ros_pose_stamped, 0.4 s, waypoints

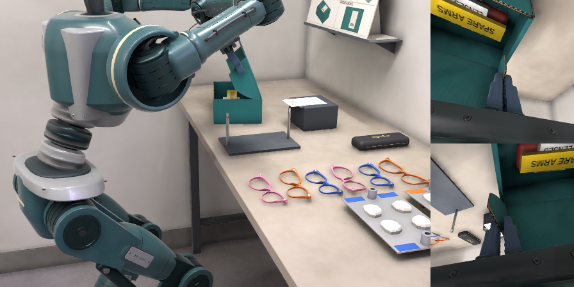R 464 5 176, 42 -27 -87, 51 86 -2, 8. L 577 188 170, 42 -25 -87, 48 88 -2, 2. Base. Camera -430 -1098 484, 55 76 -36, 81 -59 -1
right_pose: {position: {x: 0.4639, y: 0.0052, z: 0.1757}, orientation: {x: 0.251, y: 0.934, z: -0.077, w: 0.243}}
right_gripper: {position: 0.0077}
left_pose: {position: {x: 0.5765, y: 0.1879, z: 0.1701}, orientation: {x: 0.238, y: 0.938, z: -0.071, w: 0.240}}
left_gripper: {position: 0.0024}
base: {forward: 0.0000, left: 0.0000, turn_left: 0.000}

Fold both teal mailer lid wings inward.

right_pose: {position: {x: 0.4472, y: 0.0180, z: 0.1602}, orientation: {x: 0.270, y: 0.895, z: -0.087, w: 0.346}}
right_gripper: {position: 0.0004}
left_pose: {position: {x: 0.5528, y: 0.1998, z: 0.1290}, orientation: {x: 0.203, y: 0.874, z: -0.130, w: 0.421}}
left_gripper: {position: 0.0000}
base: {forward: 0.0000, left: -0.0001, turn_left: 0.000}
